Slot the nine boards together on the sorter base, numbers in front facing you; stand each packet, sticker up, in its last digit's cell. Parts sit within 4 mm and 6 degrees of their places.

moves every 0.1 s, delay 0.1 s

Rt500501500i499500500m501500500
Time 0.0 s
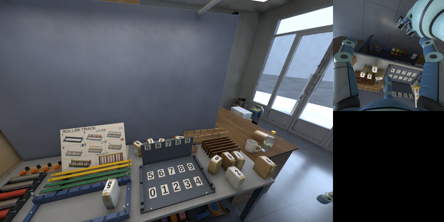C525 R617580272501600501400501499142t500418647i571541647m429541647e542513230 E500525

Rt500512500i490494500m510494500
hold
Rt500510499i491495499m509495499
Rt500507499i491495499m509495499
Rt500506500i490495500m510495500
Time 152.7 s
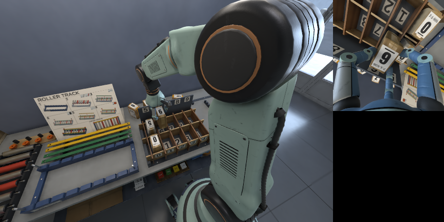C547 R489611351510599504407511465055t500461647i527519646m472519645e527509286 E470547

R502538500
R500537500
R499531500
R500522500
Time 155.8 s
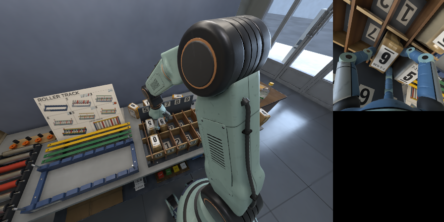C547 R490631351509600505407510465056t500461647i529519646m472519645e522513294 E470547

hold
hold
R500504499i495493498m505493498
R499507499
R499505499
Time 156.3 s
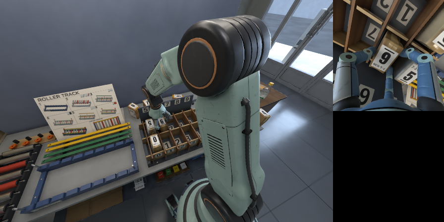C547 R490632351509600504407510465055t500461647i528519646m473519645e522514294 E470547

R500501500500500501500
hold
hold
Rt500508499i496494499m503494499
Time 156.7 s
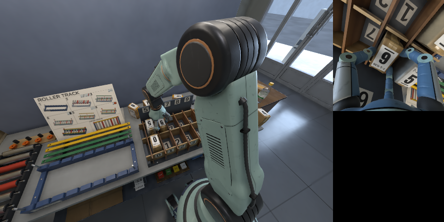C547 R490633351508600504407509465055t500461647i528519646m472519645e521514295 E470547

Rt500503500i499498500m501498500
Rt500499500i501501500m499501500
Rt500497500i503502500m497502500
Rt500496500i504502500m496502500
hold
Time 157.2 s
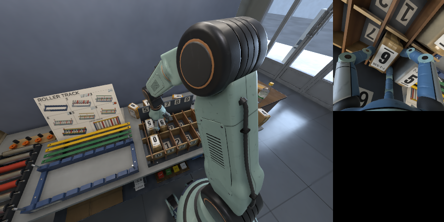C547 R490633351508600504407509465060t500458647i529520646m471520646e521514295 E470547

Rt500499500
Rt500502500
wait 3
R499489500t500496499i506503500m494503500
R499475500t500495499i508503500m492504500
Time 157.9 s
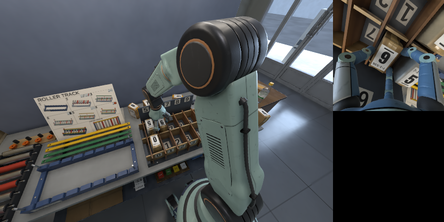C547 R490633351508600504407509465063t500457647i532521646m468521646e521514295 E470547

R499464502499499500500i508502501m492503501
R497457505499498500500t500498500
R493457512499497501500i503500500
R489463518499496501500m498500500
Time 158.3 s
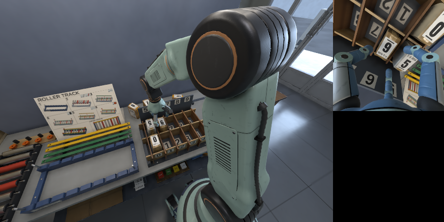C547 R489618352508600504407508463078t500453646i540524647m460524646e525510289 E470547

R485470526499496501500i501500500
R481478531499496502500
R478487537499496502500
R476494541499496502500
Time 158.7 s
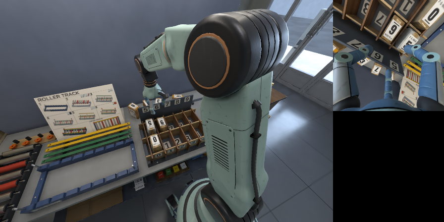C547 R482604362505600503410506457080t500452646i541524647m459524647e523512292 E470547

R475502542499496502500
R476508541499496501500
R477515538500496502500
R479522535500496502500
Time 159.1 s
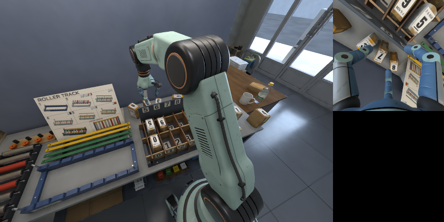C547 R471604380503600500412503452080t500452646i541524647m458524647e514524308 E470547

R484530527500496502500
R488535519500497502500
R493533511501498502500
R497528505501499501500
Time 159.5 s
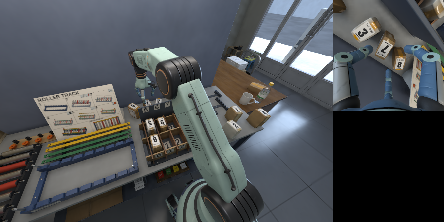C547 R464616391501600499415501447080t500452646i541524647m458524647e508538319 E470547

R500515501
R500505500
hold
hold
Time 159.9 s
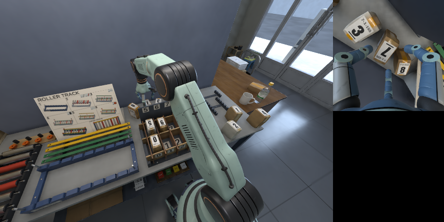C547 R463624393500600500416500446080t500452646i541524647m458524647e507541321 E470547

R499507500500501500500
R497514501500502500500
R497515501500502500500
R499513501500502500500
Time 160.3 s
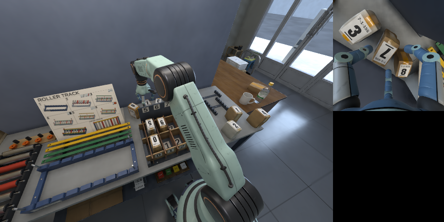C547 R462627393500600500415500448080t500452646i541524647m458524647e506542322 E470547

R500513500
R500513500
hold
R500502500
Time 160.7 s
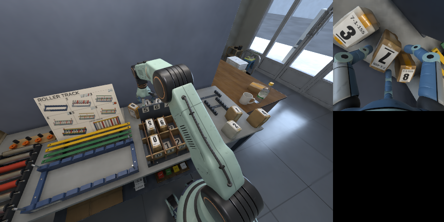C547 R462633393500600500414500449080t500452646i541524647m458524647e505545323 E470547

hold
hold
Rt500512500i490494500m510494500
hold
Rt500512500i489494500m510494500
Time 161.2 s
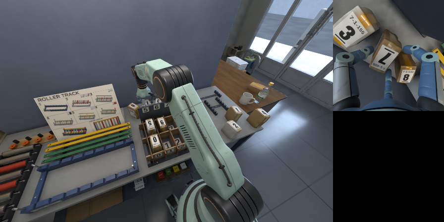C547 R462633393500600500414500449070t500458647i537521647m463522647e505545323 E470547

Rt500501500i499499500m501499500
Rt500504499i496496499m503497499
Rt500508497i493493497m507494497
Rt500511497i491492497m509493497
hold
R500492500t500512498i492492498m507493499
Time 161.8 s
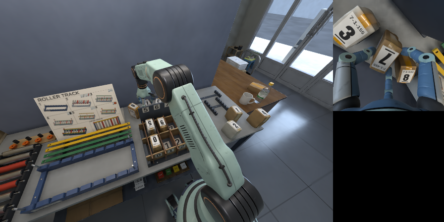C547 R462633393500600500414500449060t500460646i532519646m469520646e505545323 E470547

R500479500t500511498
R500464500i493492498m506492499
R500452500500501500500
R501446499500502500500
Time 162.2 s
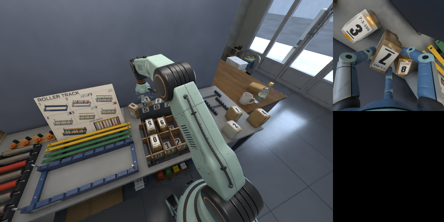C547 R462622393500600500414500449059t500460647i531519646m469519646e506542322 E470547

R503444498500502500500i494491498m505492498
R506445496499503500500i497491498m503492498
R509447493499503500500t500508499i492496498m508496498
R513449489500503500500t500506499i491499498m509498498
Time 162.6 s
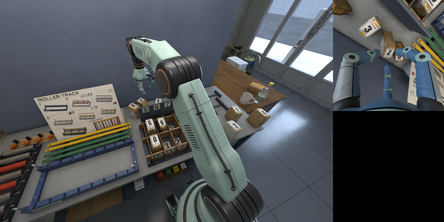C547 R464597392500600500412500452041t500471645i526511644m474512645e509537319 E470547

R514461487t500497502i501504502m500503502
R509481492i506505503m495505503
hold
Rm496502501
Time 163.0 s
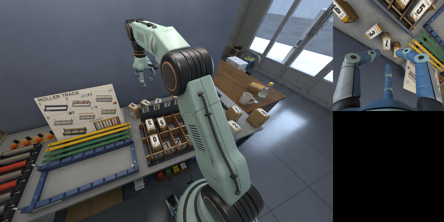C547 R468584388500600500411500454042t500470646i525514646m476514646e512530314 E470547

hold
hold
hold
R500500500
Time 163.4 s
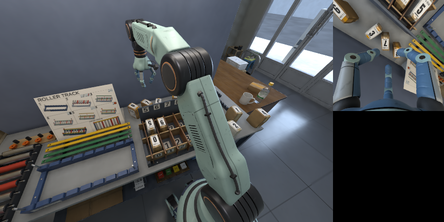C547 R469584388500600500411500454046t500469646i527515646m473515647e512530314 E470547

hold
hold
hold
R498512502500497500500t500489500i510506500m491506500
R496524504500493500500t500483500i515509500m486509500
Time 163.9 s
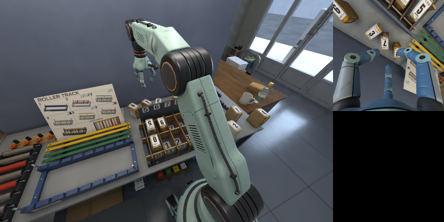C547 R469584388500600500411500454046t500469646i527515646m473515647e512530314 E470547

R494533506500488500500m487508500
R493537507500484500500
R493540507500482500500
R493540507500481500500
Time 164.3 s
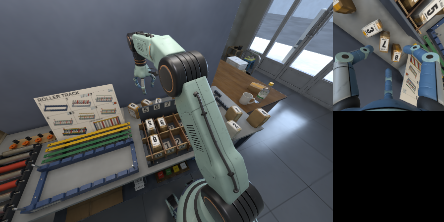C547 R466600391500600500422500437079t500453646i541524646m459524647e510535318 E470547

R493540506500481500500
R493538506500483501500
R495534505500487501500
R497527504501491500500
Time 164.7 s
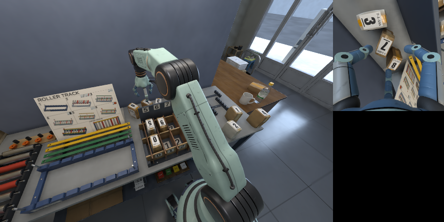C547 R463615393500600499440500420080t500452646i541524646m459524647e507540321 E470547

R498516502501495500500
hold
hold
hold
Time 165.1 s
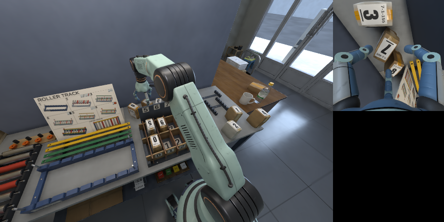C547 R462623395500600500447500415080t500452646i541524646m459524647e506543322 E470547

R501508500500501500500
R502515500500502500500
R501517499
R501515499
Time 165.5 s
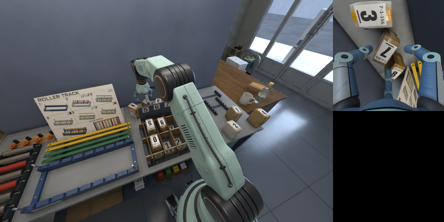C547 R462627395500600500446500416080t500452646i541524646m459524647e506543323 E470547

R500514500
R500512500
R500507500
hold
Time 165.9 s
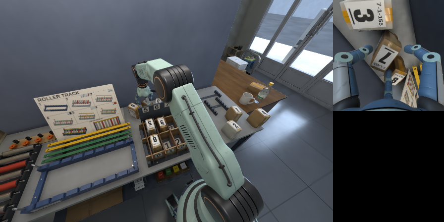C547 R462633394500600500446500416080t500452646i541524646m459524647e506545324 E470547

hold
R500500500t500506500i495497500m505497500
Rt500512500i490494500m510494500
Rt500512500i490494500m510494500
Rt500511500i490494500m510494500
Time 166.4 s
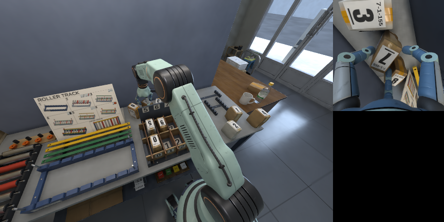C547 R462633394500600500446500416066t500459647i536521646m464521647e505545324 E470547

Rt500502499i499498499m502498499
Rt500506498i496496498m505495498
Rt500509497i492493497m508492497
hold
Rt500512497i491492498m509492497
Ri493493498
Rt500511498m507492498
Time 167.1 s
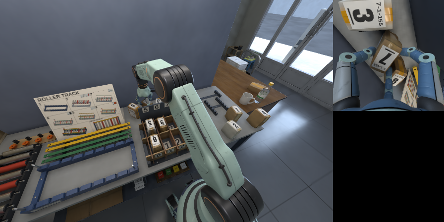C547 R462633394500600500446500416059t500460647i531519646m469519646e505545324 E470547

Ri495492499m506492498
Ri492494498m508493498
R500498500
R500488500
R500475500
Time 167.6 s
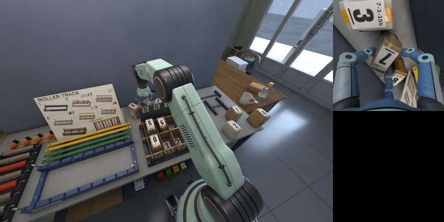C547 R462632394500600500446500416057t500460647i529520646m471519646e506545324 E470547

R500461500
R500453500499501500500i495493498m506493498
R500449500499503500500
R501448499500505500500
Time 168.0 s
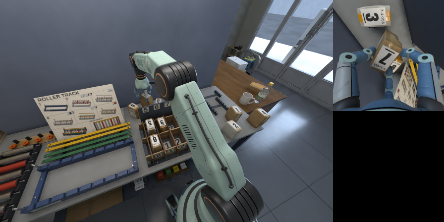C547 R462614394500600500445500417056t500460647i528519646m471519646e507541322 E470547

R505449496500507500500
R508450493500509500500
R512453489500510500500i496492498m505492498
R517456485500510499500
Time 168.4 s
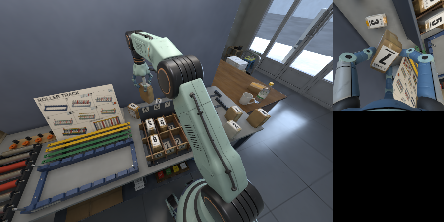C547 R465592392499600500435500424056t500460647i528519646m471519646e509536318 E470547

R523461479500510499500
R529468474500510500500
R534477470499509500500
R536486468499509500500
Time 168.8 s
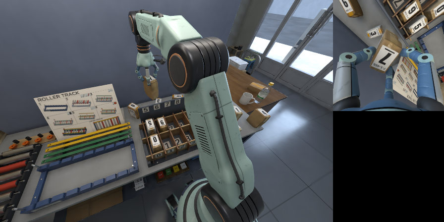C547 R476577382500600501424500434056t500460647i529519646m471519646e517524308 E470547

R538494467500510499500
R538501467500510499500
R536509469499509499500
R532517472499509499500
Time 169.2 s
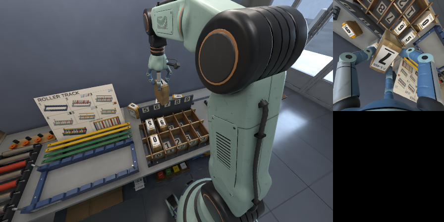C547 R493576368500600501416500446056t500460647i529519646m472519646e528511292 E470547

R526527478500509500500i496492498m504491498
R521536482500509500500
R515543487500508499500
R510546492500508499500
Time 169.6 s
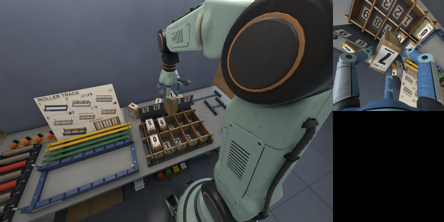C547 R504589359500600500409500458056t500460647i529519645m471518646e534506281 E470547

R505539496
R502529498500502500500
R501516499i497492499
R500504500
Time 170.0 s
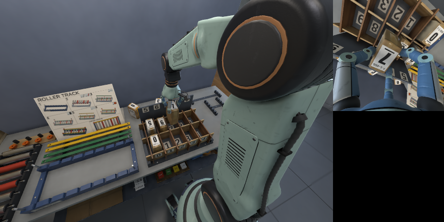C547 R506605357500600500407500464056t500460647i529519645m471518646e534507284 E470547

hold
Ri494494498m507494498
R500501500
R501510499501501499500
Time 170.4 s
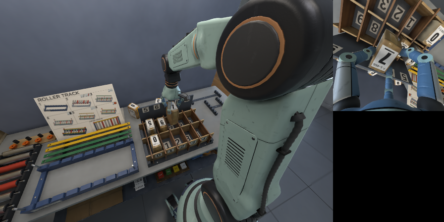C547 R506605357500600500407500464056t500460647i529519646m472519646e534507284 E470547

R501521498502501498500
R500532498501500498500
R500539499
R500536500
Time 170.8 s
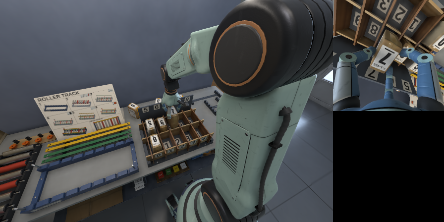C547 R506617357502600502406503465056t500460647i528519646m472519646e532508287 E470547

R500529500
R500522499
R500515500m505492498
R501508500
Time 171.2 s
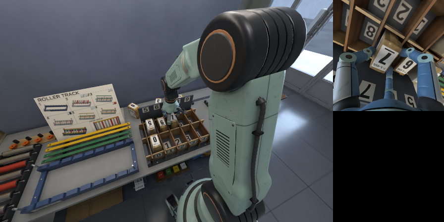C547 R506629357502600502406503465056t500460647i528519646m472519646e529511293 E470547

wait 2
Ri494494498m506494498
Rt500509498i496496498m505495498
Rt500503500i499498500m502498500
Rt500499500i501500500m499500500
Rt500497500i503501500m497501500
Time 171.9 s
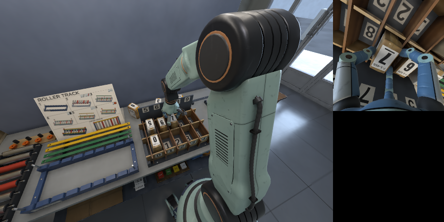C547 R506630357502600502406503465057t500459647i529519646m472520646e529512294 E470547

Rt500495500i505502500m495502500
Rt500495499i509504500m490504500
Ri508502500m492502500
Rt500501500i505501501
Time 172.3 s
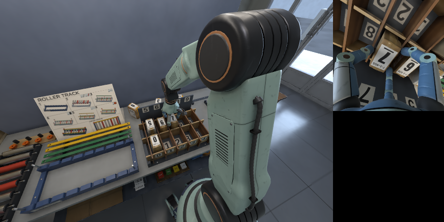C547 R506630357502600502406503465070t500454647i535522646m465522646e529512294 E470547

Rt500502500
hold
hold
R500487500t500497500i503501500m496502501
R501473501
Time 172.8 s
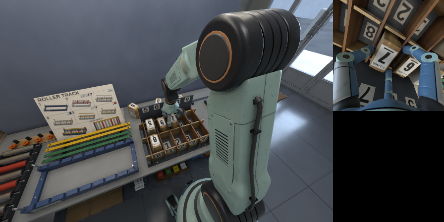C547 R506629357502600502406503465073t500455647i538523647m462522646e529512294 E470547

R507467502
R516468503500501500500m499500500
R529474506500502501500
R540481509499502502500
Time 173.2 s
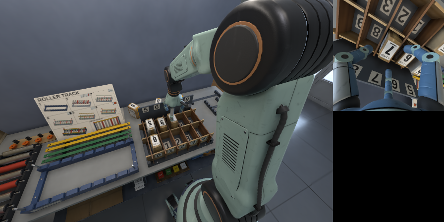C547 R512615358502600502406503466079t500452647i541523647m459524647e533508288 E470547

R548489511499502502500
R552495512499503501500
R553500511499503501500
R553504511500502501500
